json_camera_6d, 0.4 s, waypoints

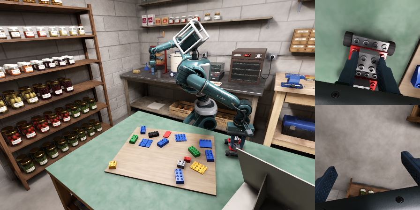R -37 -328 1646, 5 91 41, -13 41 -90, 110. L 395 203 816, 4 91 41, -95 -8 29, 30. Base. Camera 597, -5 -91 -41
{"right": {"position": [-0.037, -0.328, 1.646], "rotation": [0.991, 0.008, -0.134, -0.126, 0.414, -0.902], "gripper": 0.110}, "left": {"position": [0.395, 0.203, 0.816], "rotation": [-0.301, 0.404, -0.864, -0.953, -0.085, 0.292], "gripper": 0.030}, "base": [0.000, 0.000, 0.000]}

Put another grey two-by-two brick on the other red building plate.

{"right": {"position": [-0.037, -0.329, 1.644], "rotation": [0.991, 0.009, -0.134, -0.126, 0.416, -0.901], "gripper": 0.110}, "left": {"position": [0.395, 0.203, 0.816], "rotation": [-0.301, 0.404, -0.864, -0.953, -0.085, 0.292], "gripper": 0.041}, "base": [0.000, 0.000, 0.000]}
